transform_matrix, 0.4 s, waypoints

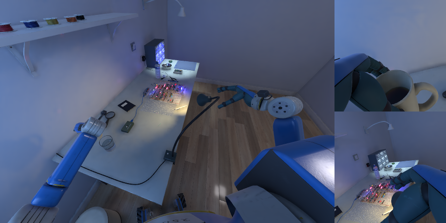R 479 -379 408, 47 69 -54, 86 -49 12, 96, tips 15 -12 123, 21 106 124, 4 106 125. L 620 313 202, 44 5 -90, -24 -95 -18, 74, tips 15 -1 125, 21 -93 127, 4 -87 125. Base. Camera 132 -21 742, 68 -18 -71, -26 -97 0
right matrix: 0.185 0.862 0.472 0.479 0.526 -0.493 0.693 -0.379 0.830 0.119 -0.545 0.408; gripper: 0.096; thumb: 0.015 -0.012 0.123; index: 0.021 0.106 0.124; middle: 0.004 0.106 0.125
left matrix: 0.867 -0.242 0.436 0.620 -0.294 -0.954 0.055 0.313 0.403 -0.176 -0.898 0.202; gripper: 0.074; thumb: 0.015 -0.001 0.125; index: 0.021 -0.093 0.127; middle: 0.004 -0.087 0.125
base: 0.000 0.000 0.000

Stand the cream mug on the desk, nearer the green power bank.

right matrix: 0.184 0.862 0.473 0.479 0.526 -0.493 0.693 -0.380 0.830 0.121 -0.544 0.408
left matrix: 0.640 -0.648 0.412 0.622 -0.654 -0.742 -0.151 0.211 0.404 -0.173 -0.898 0.204; gripper: 0.059; thumb: 0.016 -0.026 0.124; index: 0.021 -0.082 0.128; middle: 0.004 -0.077 0.124
